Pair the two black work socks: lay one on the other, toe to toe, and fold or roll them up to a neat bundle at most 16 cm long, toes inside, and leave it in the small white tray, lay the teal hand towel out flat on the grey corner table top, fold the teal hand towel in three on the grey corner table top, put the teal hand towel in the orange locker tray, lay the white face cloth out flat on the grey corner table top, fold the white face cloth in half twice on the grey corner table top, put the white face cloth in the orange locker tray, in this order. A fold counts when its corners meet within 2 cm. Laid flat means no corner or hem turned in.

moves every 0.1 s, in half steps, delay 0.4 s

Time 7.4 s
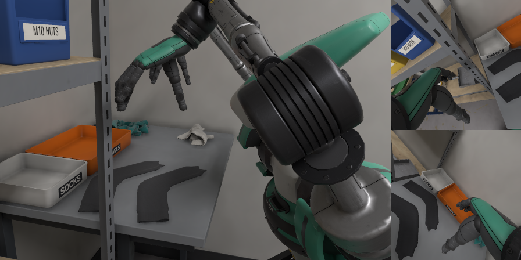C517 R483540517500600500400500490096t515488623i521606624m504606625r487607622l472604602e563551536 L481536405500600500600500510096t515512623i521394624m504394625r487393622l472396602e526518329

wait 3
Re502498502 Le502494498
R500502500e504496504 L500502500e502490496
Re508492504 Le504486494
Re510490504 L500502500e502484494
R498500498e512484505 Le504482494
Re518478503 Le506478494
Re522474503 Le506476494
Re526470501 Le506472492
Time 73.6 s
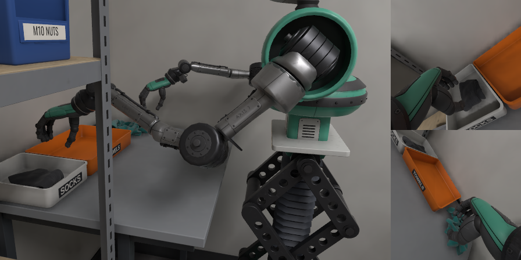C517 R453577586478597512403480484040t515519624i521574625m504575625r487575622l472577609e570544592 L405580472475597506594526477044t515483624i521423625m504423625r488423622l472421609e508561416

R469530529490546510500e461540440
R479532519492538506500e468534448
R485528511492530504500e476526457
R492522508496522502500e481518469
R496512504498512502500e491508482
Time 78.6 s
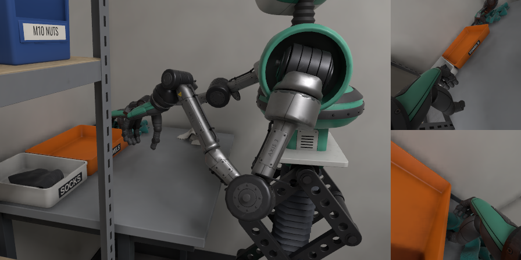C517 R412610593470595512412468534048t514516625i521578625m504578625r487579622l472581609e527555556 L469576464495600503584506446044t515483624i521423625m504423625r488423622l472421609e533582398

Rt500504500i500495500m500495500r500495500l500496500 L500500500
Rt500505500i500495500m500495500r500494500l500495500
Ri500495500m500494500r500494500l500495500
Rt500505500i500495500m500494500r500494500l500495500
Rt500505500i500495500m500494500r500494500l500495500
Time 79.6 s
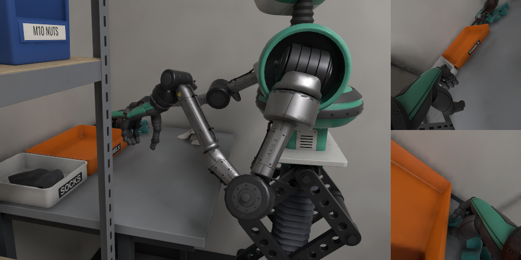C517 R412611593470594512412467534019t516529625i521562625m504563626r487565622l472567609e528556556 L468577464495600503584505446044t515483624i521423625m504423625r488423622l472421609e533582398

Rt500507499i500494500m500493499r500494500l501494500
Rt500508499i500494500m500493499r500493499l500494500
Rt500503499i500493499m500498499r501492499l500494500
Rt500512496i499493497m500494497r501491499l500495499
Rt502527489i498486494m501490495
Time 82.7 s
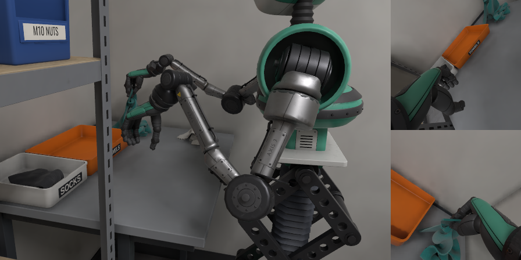C517 R434567594470595507407470522000t517539625i522551626m505551626r489544619l472549609e545564571 L468577464496600503584505446044t515483624i521423625m504423625r488423622l472421609e533582398

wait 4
R529474477500492500500 L502498490500502500500
R558448455500484498500 L507496480500504500500
R577430443500480498500 L509494472500506500500
R579430442500478496500 L511494474500506498500
R577432441498478496500 L509494474498504498500
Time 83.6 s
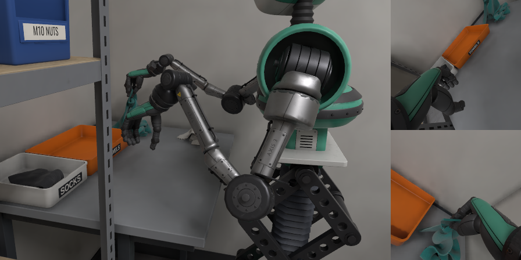C517 R434567594470595507407470522000t517539625i522551626m505551626r489544619l472549609e545564571 L468577464495600503584505446044t515483624i521423625m504423625r488423622l472421609e533582398

R575434443498478496500i496476488 L507494474498504500500
R573434441498478496500 L507496474498504500500
R575438437498478494500 L507496476500504498500
R573452427498474494500 L507494474500504498500
R570470419500472494500 L509496474500504498500
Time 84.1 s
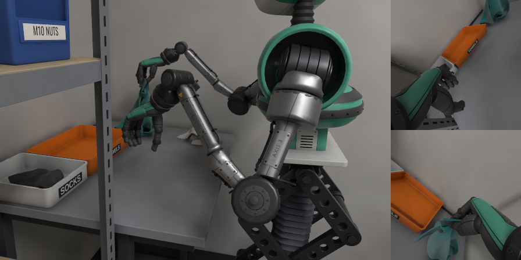C517 R453550579471596502404471505000t517539625i522551626m505550626r489544619l472549609e554566575 L470575458496600502582504443044t515483624i521423625m504423625r488423622l472421609e536581393

R560496411500466492500 L509496474498504500500
R552516404502464490500 L507496474498504500500
R545534402503462488500 L507494474498506500500
R541542400503464488500 L507494474500506498500
R539544400502464490500 L507496474500504498500
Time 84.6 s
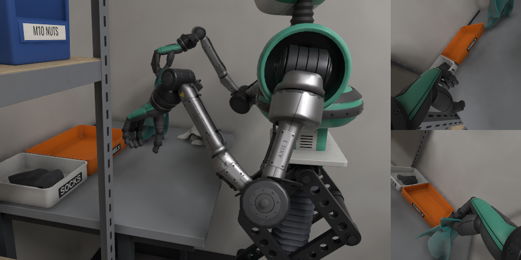C517 R471539561475597497404475485000t517539625i522552626m505550626r489544619l472549609e556566577 L472574451497600502580504440044t515483624i521423625m504423625r488423622l472421609e539580389

R539546400502464490500 L507496474500504498500
R539546402502464490500 L507494476
R535548401502466490500 L509494476498504500500
R528552403504468492500 L507496476498504500500
R520558405504472492500 L507496474500504498500
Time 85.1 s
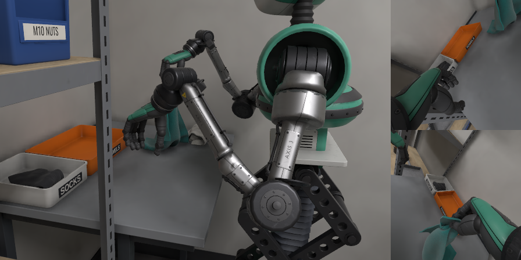C517 R481548538484599494411483458000t518539625i522552626m505550625r489544619l472549609e557570573 L474574445498600502577503437044t515483624i521423625m504423625r488423622l472421609e542580387

R512564406504476494500 L507496474500504498500
R506568408502480496500e498524460 L507494474500504500500
R502572410502482496500 L507494474498506500500
R498574410504484496500 L509496474
R496574410504484498500 L509496474498504498500
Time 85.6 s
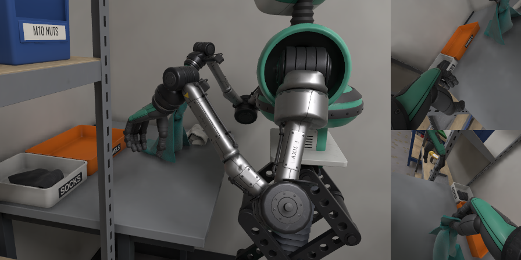C517 R489561514494600495426492434000t518540625i523552626m505549625r489544619l472549609e557574567 L476572439498600501575502434044t515483624i521423625m504423625r488423622l472421609e545579384

R496574412504484498500 L507496474500504498500
R496574412502484498500 L507494474500506498500e511492486
R494570414502484498500 L507494476e513488481
R494564422502486498500 L507494474498504500500e513484477
R491556430502490500500e481502469 L507496474498504500500e513486479
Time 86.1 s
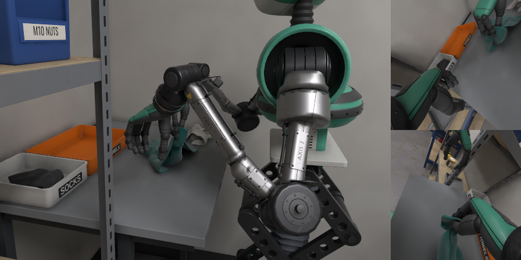C517 R490580491498600498437497422000t518540625i523553626m505549625r489544619l472549609e556579557 L478571433499600501573501431044t515483624i521423625m504423625r488423622l472421609e548578382

R491550436500492500500e477494479 L507496474500504500500e513490485
R489548437498492502500e479496477 L509496476500504498500
R489548439498492502500 L509494476500504498500e511492488
R491544442498492500500 L507494476498504498500e511490484
R494528464 L505496484e507490488
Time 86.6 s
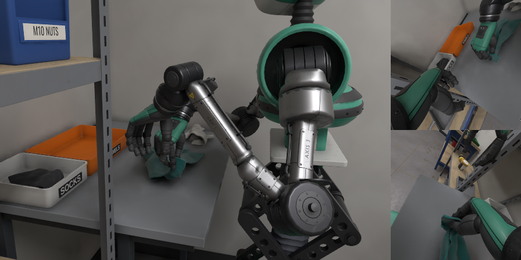C517 R489597470501600501447501415000t519540625i523553626m505548625r489544619l472549609e552581547 L479570426499600500570501428044t515483624i521423625m504423625r488423622l472421609e551576378

R497510486 L502500494500502500500e504496494
R500500500500500502500 Le502500498
R500498502
hold
L500498500
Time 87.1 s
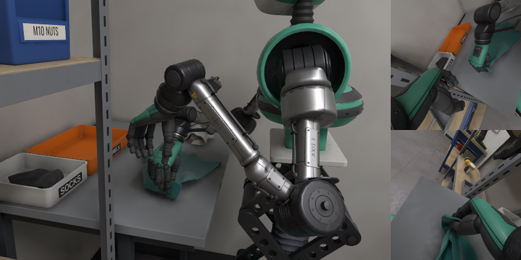C517 R486608456501600500453501412000t519540625i523553626m505548625r489544619l472549609e548580539 L481569420500600500567500426044t515483624i521423625m504423625r488423622l472421609e554574375

hold
hold
Rt501535482i496478490m500493496r499503501l499502501
Rt498513494i498498499m499507500r499512503l497509502
Rt497488499i499516499m500523501r499523503l499524501
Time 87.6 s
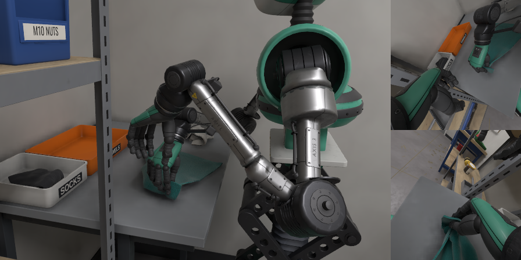C517 R486608456500600500453500412000t519540625i523553626m505548625r489544619l472549609e548580539 L481569420500600500567500426044t515483624i521423625m504423625r488423622l472421609e554574375

Rt496476500i499521499m500526501r499524502l501526499
Rt497474500i499520499m501522500r501515500
Rt499486500i499511499m500509500r501510499
Rt500497500m500502500r500506499
Ri500500499m500499500
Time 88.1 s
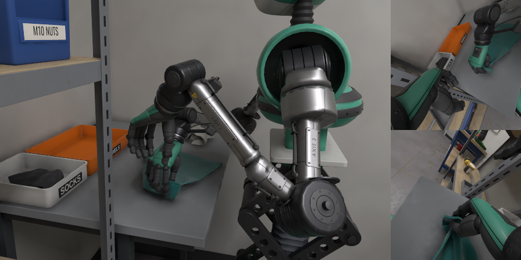C517 R486608456500600500453500412012t517536624i521561626m504564625r487562622l470566611e548581539 L481569420500600500567500426044t515483624i521423625m504423625r488423622l472421609e554574375

hold
Ri500500501
Ri500500501
hold
hold
hold
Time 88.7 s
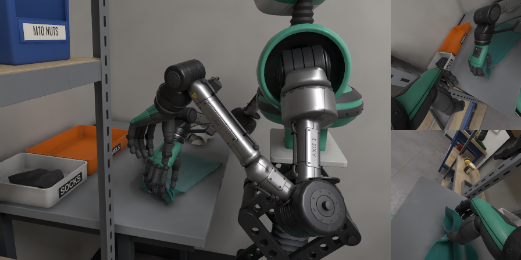C517 R486608456500600500453500412045t515517625i521577625m504577625r487577621l472579609e548580539 L481569420500600500567500426044t515483624i521423625m504423625r488423622l472421609e554574375

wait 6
R500480502
R500448506
R495430528500504500500 L502504504500502500500
R491438564500512500500e485478555 L503510512500504500500
R488454598500516500500e498478580 L503514518500506500500
R487464614500518500500e514482581 L505516522500506500500
R487470616500518498500 L505516522500508500500
R487472616500518498500 L505516522500508500500
